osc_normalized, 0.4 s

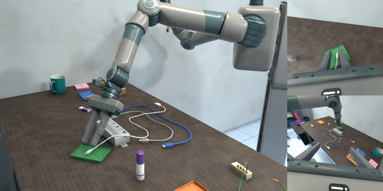R 560 -35 1151, -5 85 -53, 100 3 -5, 128. L 587 721 856, 17 65 -74, 96 -26 -1, 32. Camera 129 1504 1369, 29 -89 -36, -95 -31 0

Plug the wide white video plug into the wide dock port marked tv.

[-0.001, 0.002, 0.237, 0.000, 0.000, 0.000, -1.00, 0.003, -0.002, 0.237, 0.000, 0.000, 0.000, 0.51]
